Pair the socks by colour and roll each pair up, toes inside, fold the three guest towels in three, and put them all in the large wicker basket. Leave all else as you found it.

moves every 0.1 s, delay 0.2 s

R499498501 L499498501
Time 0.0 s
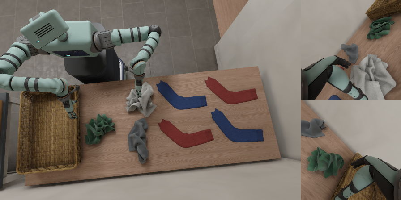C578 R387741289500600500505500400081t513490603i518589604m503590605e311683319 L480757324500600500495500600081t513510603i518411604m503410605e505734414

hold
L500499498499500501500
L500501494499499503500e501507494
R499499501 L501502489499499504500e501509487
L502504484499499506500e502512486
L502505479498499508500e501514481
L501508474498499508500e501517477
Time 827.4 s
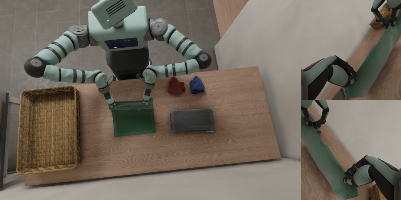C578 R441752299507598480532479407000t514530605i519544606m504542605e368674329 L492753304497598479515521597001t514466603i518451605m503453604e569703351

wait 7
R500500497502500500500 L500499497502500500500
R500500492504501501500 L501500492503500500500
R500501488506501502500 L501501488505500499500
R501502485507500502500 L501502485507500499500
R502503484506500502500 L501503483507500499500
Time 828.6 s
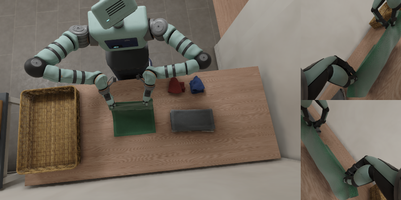C578 R442753297505599485531484406000t514530605i519544606m504542605e369673328 L492753302498599483515517597001t514466603i518451605m503453604e569703350

R501504484506501502500 L501504484506499499500
R501505485506501502500 L501505485506499499500
R501506485505501501500 L501506486506500499500
R500507486504501501500 L501507487505500499500
R500508487504501501500 L501509487505499499500
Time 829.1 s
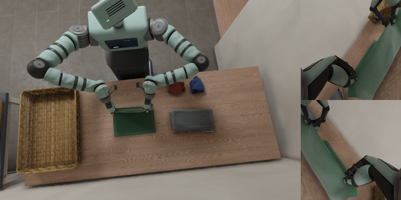C578 R443756288501600497530496405000t514530605i519544606m504542605e373674326 L493756293499600496514504599001t514466603i518452605m503453604e565703346

R501509487504500501500 L500510487505499499500
R501510487503500501500e512506493 L500509488504499500500
R500509487503501501500e512507493 L501508487503499500500
R500507487503501501500 L501507487503499499500
R501507486502501501500 L501506486503499499500
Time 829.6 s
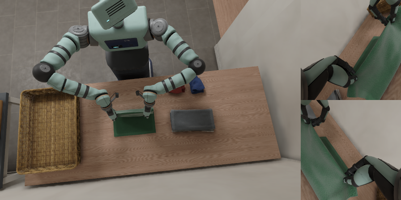C578 R443762280499600504529504404000t514530605i519543606m504542605e378677323 L493762285500600506512494599001t514466603i518452604m503454604e561706342

R500506485502501501500 L501505485503499500500
R500505485502501501500 L501505485503499500500
R500504485502501500500 L501505486502499499500
R501505486502501500500 L501505486502498499500
R500506486501502501500 L501506486502498500500e487503492
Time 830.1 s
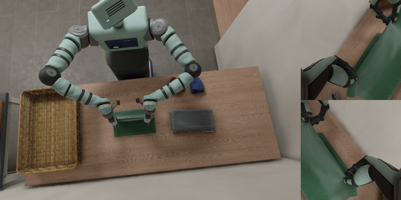C578 R444766271498599510527510404000t514530605i519543606m504542605e382682320 L494766277501599513511487599001t514466603i518452604m503454604e555709338

R500507486501502501500 L501507486503499500500
R500507486502501500500 L501507486503499500500
R501508486502501500500 L501508487503499499500
R501509487502502501500 L500509487503499499500
R501509487502502501500 L501510487503499500500
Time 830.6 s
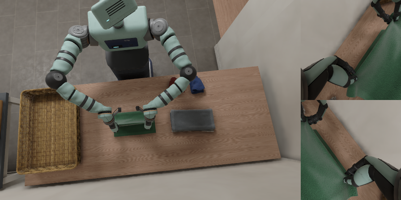C578 R444771263497599514524514404000t514530605i519543606m504542605e387688317 L495771268501598519508481598001t514466603i518452604m503454604e549711334

R500509488502502500500 L501510488503499500500
R500510489501502500500 L501510489503499499500
R501511490501501501500 L501511490502499499500
R501511490502501501500 L501511491502498500500
R501512491502501500500 L501512492502498500500
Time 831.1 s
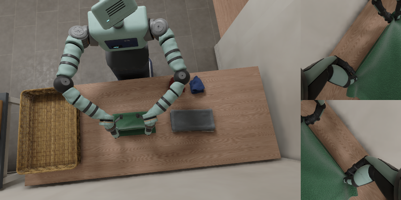C578 R445777255496598518520519404000t514530605i519543606m504542605e392697315 L495777261502597525506475597001t514466603i518452604m503454604e540716331

R500513493501501500500 L501513493501498500500
R500513494501501500500 L500513494501498500500
R500510496 L500510496
R499507497500501500500 L500507498500499499500
R500503500 L500503500
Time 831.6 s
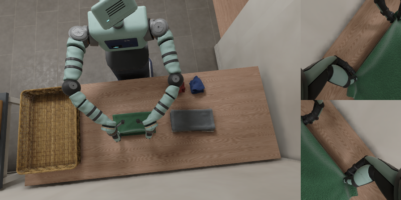C578 R446785250496597522519523404000t514530605i519543606m504542605e397706313 L496785256500596529503471596001t514466603i518452604m503454604e533722329

L501500502500500500500
L501498502
hold
hold
R499499501t500516494i498492496m500497498 L499498501499500500500
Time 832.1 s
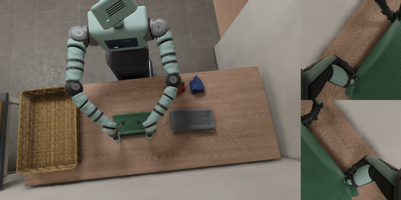C578 R446787250496597522518523404000t514530605i519543606m504542605e397707313 L496787256501596529502471596001t514466603i518452604m503454604e532722329

R500499500t500508497i498498498m500501499 L499498500498500500500
R501499500499500500500t499500499i499507500m500507500 L500498499497500500500t500492497i500507498m500501500
R501499501498500500500t499502499i499503499m500504500 L500498498496500500500t499501500i500501500m500497501
R500499501498500500500t499496499i500507499m500509500 L500499498495500500500t499506501i500496501m500495501
R500499500497499500500t499498499i500503499m500505500 L500499499494500500500t499507501m500495501
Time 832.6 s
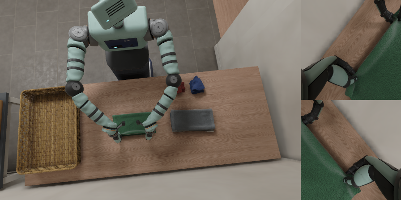C578 R446787249496598521518521404005t513530605i518548606m503547605e398708313 L496787254501597525502475597002t514467604i518452605m503453604e533722329

R500498500496499500500t500492500i500508499m500510500 L500498499493500500500t499509501i500493501m500494501
R501498500495500499500t500496500i500504500m500503500e503497500 L500498498492500500500t499504500i500497500m500497500
R501498499493501499500t500494501i500505501m500505501 L499498498491500501500t500506500i500495500m500494500
R500498499490500499500i500503501m500502500 L500498499490500501500t500501500i500499500m500498500
R500497499489500498500t500495500i500504500m500504500 L500498499489500500500t500506500i500494500m500494500
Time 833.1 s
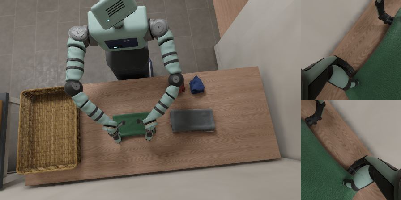C578 R446787248497599512518513403019t513524604i518556605m503556605e398705314 L495787252500599511502489599017t513476604i518446605m503446605e537723331

R500497500489500498500t500498500i500502500m500502500 L499497499490500500500t500502500i500498500m500498500
R499494501491500498500t500495500i500505500m500505500 L500493500491500500500t500506500i500494500m500494500
R499490502493500498500t500498500i500502500m500502500 L500489502493500500500t500502500i500498500m500499500
R500481502493500499500t500494500i500505500m500505500 L500481503494500501500t500506500i500495500m500495500e508491501
R500475502494500499500t500498500i500501500m500501500e496485502 L499475503494500501500t500502500i500498500m500499500
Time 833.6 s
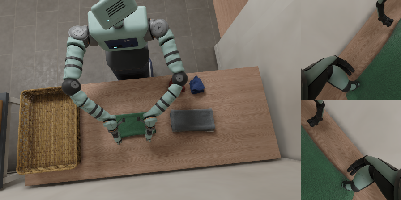C578 R447785246501600494519494402030t512519605i518561605m503561605e396700314 L496785251500600494502506600029t513481604i518440606m503439605e542723333

R500476502496500499500t500495500i500504500m500504500 L500475503495500500500t500505500i500495500m500495500
R499480502497500499500t500498500i500502500m500502500 L500480503497500500500t500502500i500498500m500498500
R499488504498500500500t501496500i500504500m500504500 L499488504498500500500t500505500i500496500m500495500
R499496505498500500500t501498500i500502500m500502500 L499495506498500500500t500502500i500499500m500498500
R499499509499499500500t500496500i500504500m500504500 L499498510t500504500i500496500m500496500
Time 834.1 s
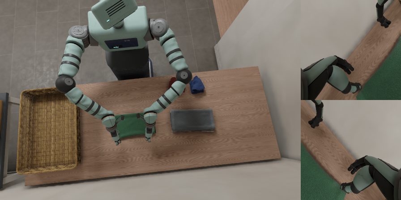C578 R447775247502599486519486403038t512514605i518565605m503565605e393693315 L495775252500599486502514599038t512486604i518435606m503435605e547717334

R498499514499499500500t500498500i500502500m500502500 L499499514499501500500t500502500i500498500m500499500
R498499519499498500500t500496500i500503500m500503500 L499499519t500504500i500496500m501497500
R498499523t500498500 L498499523499501500500t500502500i500498500
R497499527500498499500t500497500i500503500m500503500e490497502 L497499527t501503500i500497500m500497500
R496500530500498499500e488496503 L498500530500502500500m500498500
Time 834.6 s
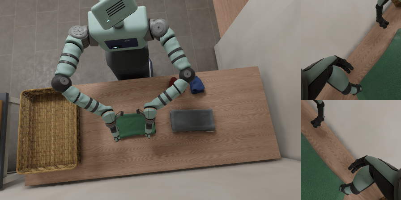C578 R446775255503599484521484404046t513510605i518569605m503569605e388692316 L495775260499599483503517599046t512490604i518431606m504431605e552718337

R496500533499497500500t500497500i500503500m500502500e487498503 L498500533t500503500i500498500m500498500
R496501536500497500500m500502500e487499503 L497501536500502500500i500498500m500498500
R496502538500497500500t500498500e488499503 L496501538500502500500t500502500m500498500
R496501539500497500500i500501500 L496501538500502500500i500498500
R497501533501497500500t500499500m500501500 L497501533t500501500m500499500e508500506
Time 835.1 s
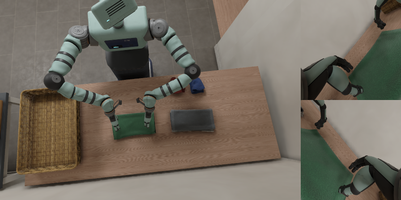C578 R444776273504598483526482405052t512507605i518572605m503572605e380690318 L493776278498598482506518598052t513493604i518428606m504428605e560718342

R498501524 L498501525501501500500
R498500513 L499500513
hold
R500499501 L499499501
R500499501
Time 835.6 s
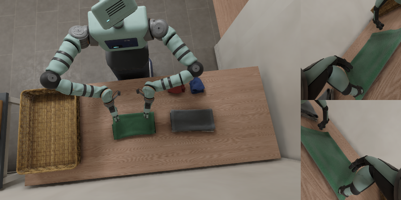C578 R443776284505599484528483406054t512506605i518572605m503573605e376690319 L492776289498598483508517598054t513494604i518427606m504428605e563718345

R500498501499499500500t500501500i500499500 L500498501500501500500i500501500
R497495498498497500500m500499500 L504495498498503500500
R494492494497495499500t500502500i500498500m500498500 L508492495497506500500t500498500i500502500m500502500
R491489490496493498500t500504500i500497500 L512489491496509500500t500496500i500501500m500501500
R489488487495491498500t500502500m500498500 L514488488494511501500t500491500i500504500m500503500
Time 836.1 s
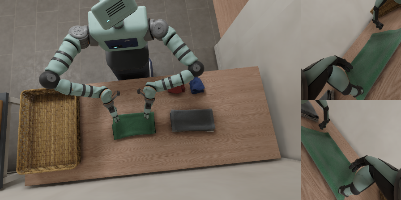C578 R442775282506598481532480407052t512507605i518571605m503572605e373690320 L494775287497598481513519597053t513494604i518428606m504428605e565717346

R488489485494490498500t500503500i500498500 L515488487494512501500t500499500i499500500m500501500
R488490485494490497500t500508500i500495500m500496500 L515490487494512501500t500495500i500504500m500503500
R489491485495490497500t500501500i500499500m500499500 L514492487495513502500t500501500i500502500
R490494485495489497500t500506500i500495500m500497500e487506506 L513494487495513502500t500496500m500501500
R492495485495489497500t500498500i499500500 L512495487495512503500t500501500i500501500m500502500
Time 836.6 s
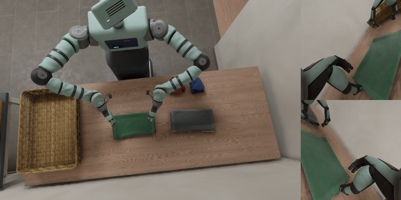C578 R436770273515595474547470417042t513513605i518567605m503568605e362691325 L502770280490596472534529589044t513488605i518432606m504431605e573713354

R492497486496490497500t500499500i500499500m500498500 L511497488495512503500t500496500i500503500
R493499485496490497500i500501500 L509499488495512503500t500501500i500502500m500502500
R494500485496489497500t500500499i500499500 L508500488496512503500t500496500i500502500
R494503484496488496500t500501500m500499500 L508503487496513503500t500501500m500502500
R494506483497488496500i500499500 L508507488496514503500t500499500i500501500m500502500
